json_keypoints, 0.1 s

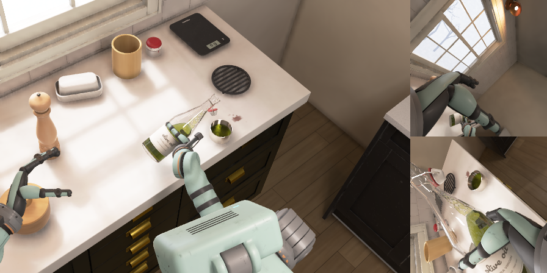R 554 -402 127, 98 -21 0, -11 -52 -84, 78, tips 10 -9 103, 18 82 105, 4 81 106. L 380 73 530, -30 -95 8, -95 30 -4, 81, tips 13 10 103, 18 -89 104, 3 -89 105. Camera -145 293 1376, 39 -48 -79, -66 -74 12
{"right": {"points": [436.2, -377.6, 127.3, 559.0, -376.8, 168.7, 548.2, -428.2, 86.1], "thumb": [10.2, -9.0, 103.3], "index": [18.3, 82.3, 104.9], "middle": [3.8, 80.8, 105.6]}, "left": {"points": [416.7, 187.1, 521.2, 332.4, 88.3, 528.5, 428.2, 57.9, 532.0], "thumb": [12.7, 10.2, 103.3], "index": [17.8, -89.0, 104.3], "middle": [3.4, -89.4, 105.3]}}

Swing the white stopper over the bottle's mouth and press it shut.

{"right": {"points": [433.5, -360.4, 136.7, 556.2, -354.6, 168.8, 547.1, -408.3, 106.6], "thumb": [14.1, 26.6, 106.4], "index": [17.4, 58.6, 105.8], "middle": [3.8, 59.9, 102.8]}, "left": {"points": [419.2, 184.3, 516.2, 335.8, 84.6, 522.8, 432.0, 55.1, 525.8]}}
